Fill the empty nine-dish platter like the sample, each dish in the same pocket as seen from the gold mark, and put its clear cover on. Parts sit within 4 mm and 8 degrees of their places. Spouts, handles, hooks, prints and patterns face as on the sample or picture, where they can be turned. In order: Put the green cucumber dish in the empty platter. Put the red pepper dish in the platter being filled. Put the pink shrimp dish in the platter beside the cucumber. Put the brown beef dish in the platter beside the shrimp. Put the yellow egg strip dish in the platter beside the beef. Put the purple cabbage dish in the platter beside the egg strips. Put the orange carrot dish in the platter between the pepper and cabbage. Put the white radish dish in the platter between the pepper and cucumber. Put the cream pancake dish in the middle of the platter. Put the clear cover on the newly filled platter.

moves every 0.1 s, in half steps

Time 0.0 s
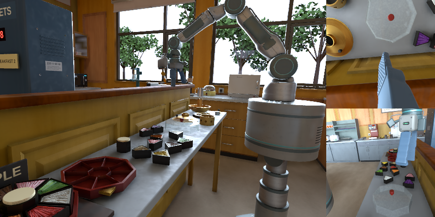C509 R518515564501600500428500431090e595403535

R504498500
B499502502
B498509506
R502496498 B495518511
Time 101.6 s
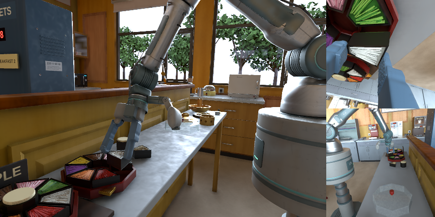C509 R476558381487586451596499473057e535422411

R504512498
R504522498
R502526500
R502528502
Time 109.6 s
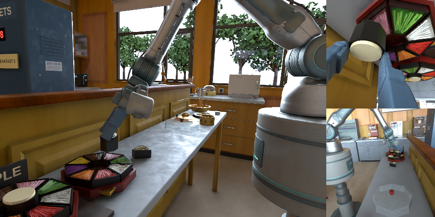C509 R456551401453584472538491408055e539417413

R496500410500486500500
R497502426498488502500
R499508454498492502500
R501510480498496500500
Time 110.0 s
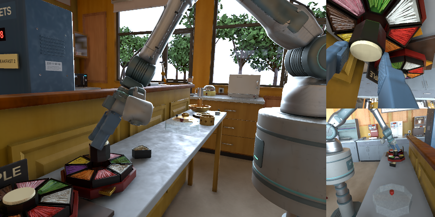C509 R455552383456584468547491412055e537419405

R502506496
hold
hold
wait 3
R504498504
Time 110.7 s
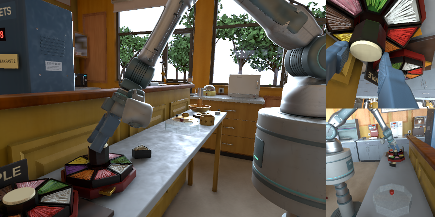C509 R455553382456584467547490412055e537420405

hold
hold
hold
R506504502502498504500
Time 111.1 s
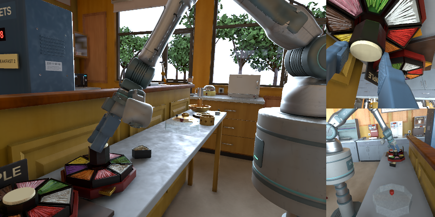C509 R455553382456584467547490412055e537420405

R508512503
R506522504500498504500
R504528502500500502500
R504530502
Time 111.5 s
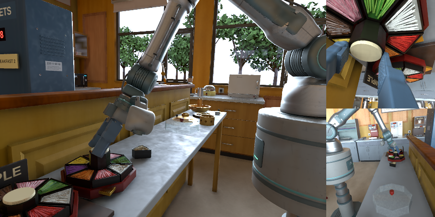C509 R456558383455583467549492413055e535423405

R504526500
R502520500
R502516500
R504510502
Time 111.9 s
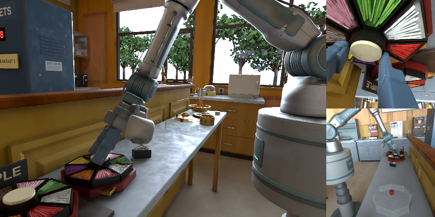C509 R455563382455583467548492413055e532426405

R506504502
R506502502
R506500502500500500510
hold
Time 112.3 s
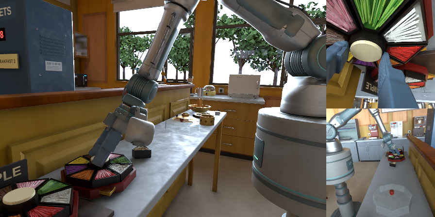C509 R456564382455583467549492413055e532427405

R506498500
hold
hold
hold
hold
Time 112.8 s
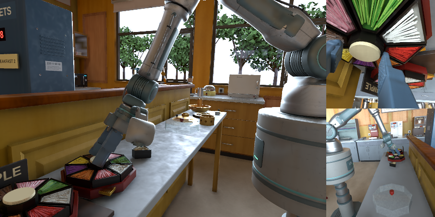C509 R456564382455583467548492413065e532427405

hold
R502482500500500502500
R502468502
R504458508500502504500
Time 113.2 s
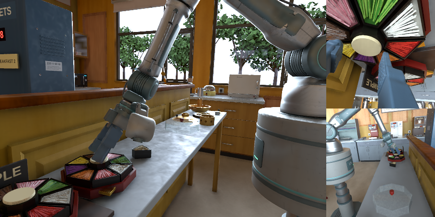C509 R456560382454582467548493413065e533425404

R509460517502504506500
R521474541506510504500
R532490568510516501500
R542496590514520499500
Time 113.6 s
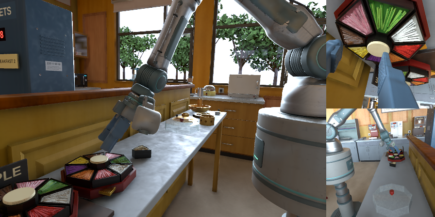C509 R460556393449583476541499409065e538419407

R546498601516522497472
R549498605516522495500
R551498607516524495500
R551498607516524493500
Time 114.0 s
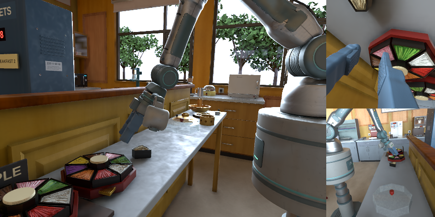C509 R469556412449586492527507404037e542414414

R551498605513524491500
R549496605511524489500
R551496605511524489500
R551496605509524489500
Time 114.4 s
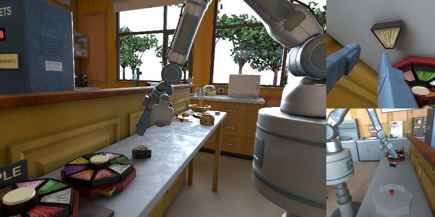C509 R481556437456589509510514402037e546411421

R551496605505524490500
R551498605503526490500
R553498605501526490500
R553498605500526492500
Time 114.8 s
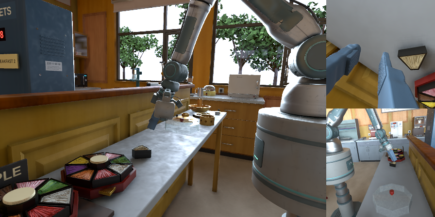C509 R489555456464592516495516401037e551410431

R553500603498526494500
R546500589496524496500
R541500574496520498500
R540502566498518500500
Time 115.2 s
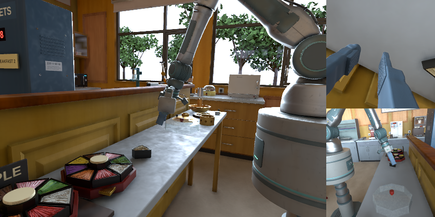C509 R499555476470593519477512403037e556409441

R543502575496522502500
R548500591494524502500
R552500601494524506500
R554500599495524508500
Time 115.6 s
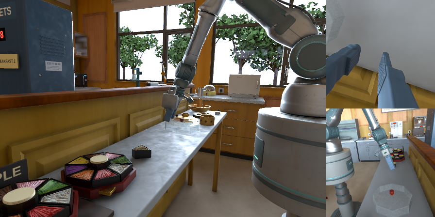C509 R508555496471594520461507408037e561411452

R552498597497524512500
R550496597501524514500
R548496597503524516500
R548496599505522516500
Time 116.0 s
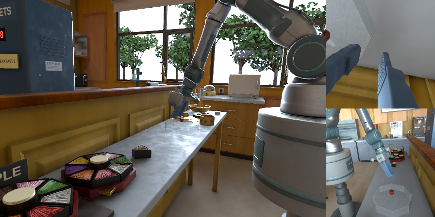C509 R518555517466591524445501417037e569413463

R546494601507522516500
R544494599509522513500
R540494590511518513500
R535494576513516511500
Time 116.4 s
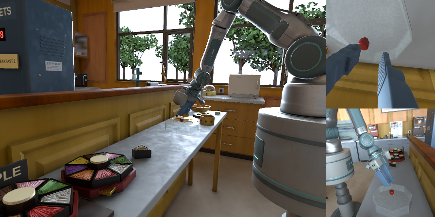C509 R527555537461585534434499425037e577417472

R523500551
R511506523504504502500
R502504506502502500500
R502500498
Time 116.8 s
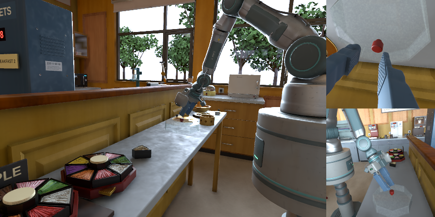C509 R529556543461584537431500428037e579420476

hold
hold
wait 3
R500498494
hold
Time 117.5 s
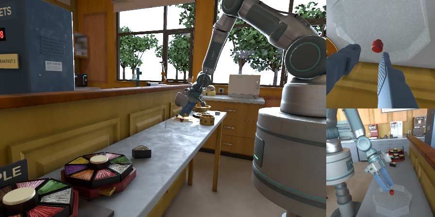C509 R529556542461584538431500428037e578419476

hold
R500496496
hold
R500500498
R496510500
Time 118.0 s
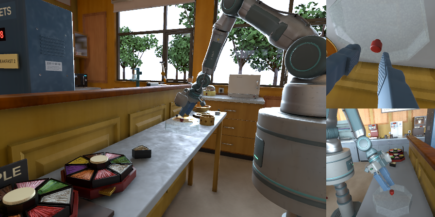C509 R529556542461584538431500428037e578420476

R492520504500498502500
R488528507
R489528509
R489524509
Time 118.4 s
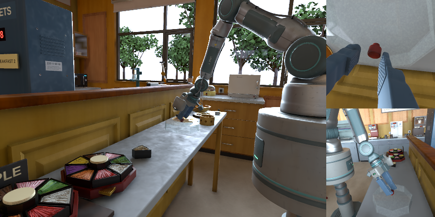C509 R526563544460584537432500427037e576425479

R492516504
R496506502
R500500500500500500481
R504498500
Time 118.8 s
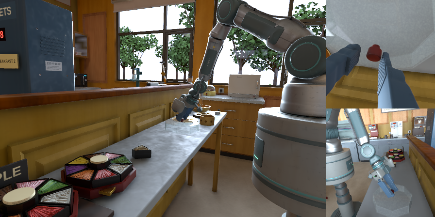C509 R525565545460584537432500427035e575427480

hold
hold
hold
hold
R502482496
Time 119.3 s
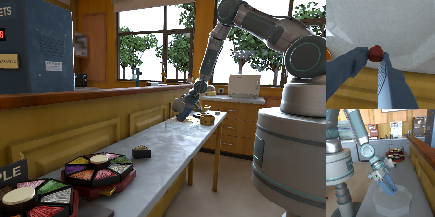C509 R526565546460584537432499427023e575427480

R500464492502498500500
R491438477502492500500
R481422457500488500500
R472422436500484500500
